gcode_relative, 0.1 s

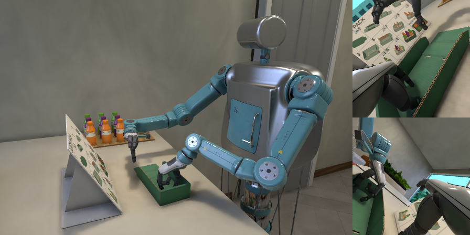R 562 -141 962, 19 69 -70, 18 67 72, 96, tips 16 -36 107, 21 130 107, 4 130 108. L 457 -10 867, 0 -2 -100, -96 27 0, 17, tips 14 -23 124, 15 -67 125, 7 -43 73. Base. Camera 787 809 1408, -39 -88 -27, -92 40 2

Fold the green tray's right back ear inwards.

T1 M100 (thumb) 0.6 5.6 5.0
T1 M100 (index) -2.0 -4.6 4.6
T1 M100 (middle) 0.0 -28.6 0.6
T2 G91 G1 X0.0 Y0.0 Z0.0 A0.0 B0.0 C0.0 S0.0
T2 M100 (middle) 0.0 -0.1 -1.4
